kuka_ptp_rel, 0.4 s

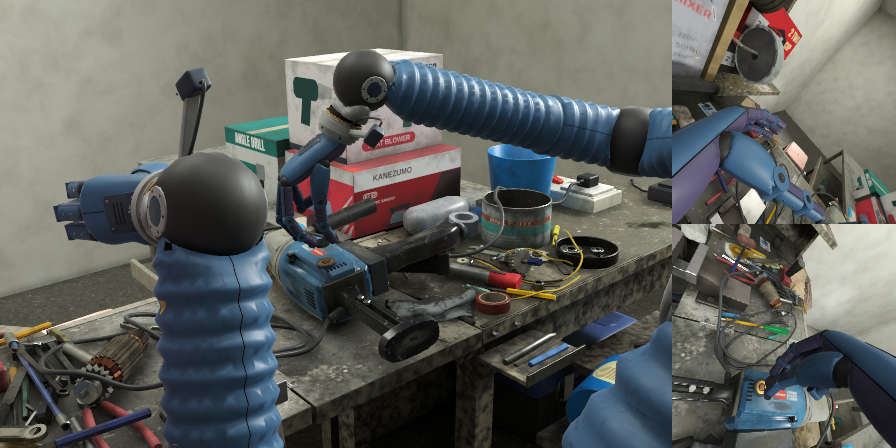R joints 84 20 -70 98 70 -79 18, 718 106 147, -5 -12 -99, 56 82 -13, 14, tips 15 25 144, 24 54 142, 7 56 143, -9 36 58. L joints 22 29 23 143 34 -85 102, 597 399 313, 78 -61 -17, -59 -80 15, 116, tips 15 27 139, 23 -111 142, 6 -111 142, -11 -111 137. Torso joints 275. Camera -88 666 510, 76 -56 -33, -60 -80 -4

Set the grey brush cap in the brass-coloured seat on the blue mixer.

R: PTP_REL {A1 -0.64, A2 0.23, A3 -0.28, A4 0.25, A5 -0.55, A6 0.46, A7 -0.01}
R: GRIP(0.2)
